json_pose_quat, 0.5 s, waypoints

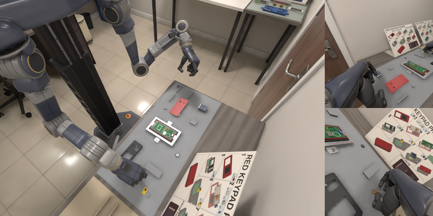R 491 -224 17, 2 -6 -100, 96 27 0, 8, tips 18 30 106, 18 63 108, 6 43 73, -10 41 65, -22 39 59. L 410 295 137, 8 -53 -85, -96 19 -20, 27, tips 16 -18 107, 16 -76 107, 6 -43 74, -10 -41 66, -21 -40 60. Base. Camera 685 -276 736, -34 45 -82, 81 58 -2
{"right": {"position": [0.491, -0.224, 0.017], "rotation": [0.027, 0.602, 0.798, -0.019], "gripper": 0.008, "thumb": [0.018, 0.030, 0.106], "index": [0.018, 0.063, 0.108], "middle": [0.006, 0.043, 0.073], "ring": [-0.010, 0.041, 0.065], "little": [-0.022, 0.039, 0.059]}, "left": {"position": [0.410, 0.295, 0.137], "rotation": [0.137, 0.590, -0.758, 0.240], "gripper": 0.027, "thumb": [0.016, -0.018, 0.107], "index": [0.016, -0.076, 0.107], "middle": [0.006, -0.043, 0.074], "ring": [-0.010, -0.041, 0.066], "little": [-0.021, -0.040, 0.060]}, "base": [0.000, 0.000, 0.000]}

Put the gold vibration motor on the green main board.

{"right": {"position": [0.489, -0.224, 0.004], "rotation": [0.028, 0.600, 0.799, -0.021], "thumb": [0.018, 0.030, 0.107], "index": [0.018, 0.062, 0.107], "middle": [0.006, 0.044, 0.074], "ring": [-0.010, 0.040, 0.066]}, "left": {"position": [0.410, 0.296, 0.137], "little": [-0.021, -0.040, 0.059]}}
